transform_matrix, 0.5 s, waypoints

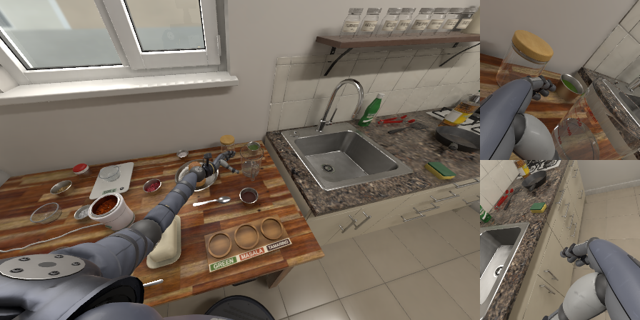R 351 -512 313, 67 47 -58, 46 -87 -18, 96, tips 15 -12 123, 21 106 124, 4 106 125, -13 107 122, -28 104 102. L 703 208 82, 39 -86 -34, -91 -41 0, 96, tips 15 23 117, 21 -116 117, 4 -118 119, -13 -118 115, -28 -112 97. Base. Head 16 44. Camera 129 23 677, 69 20 -69, 28 -96 0
right matrix: 0.588 0.459 0.666 0.351 0.143 -0.870 0.473 -0.512 0.796 -0.183 -0.576 0.313; gripper: 0.096; thumb: 0.015 -0.012 0.123; index: 0.021 0.106 0.124; middle: 0.004 0.106 0.125; ring: -0.013 0.107 0.122; little: -0.028 0.104 0.102
left matrix: 0.141 -0.911 0.388 0.703 -0.310 -0.413 -0.857 0.208 0.940 0.001 -0.340 0.082; gripper: 0.096; thumb: 0.015 0.023 0.117; index: 0.021 -0.116 0.117; middle: 0.004 -0.118 0.119; ring: -0.013 -0.118 0.115; little: -0.028 -0.112 0.097
base: 0.000 0.000 0.000
head: 0.279 0.767

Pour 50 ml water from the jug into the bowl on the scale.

right matrix: 0.588 0.459 0.666 0.351 0.143 -0.869 0.473 -0.512 0.796 -0.183 -0.576 0.313
left matrix: 0.141 -0.910 0.389 0.725 -0.310 -0.414 -0.856 0.158 0.940 0.000 -0.340 0.062; thumb: 0.015 0.024 0.117; index: 0.021 -0.116 0.118; little: -0.029 -0.114 0.094
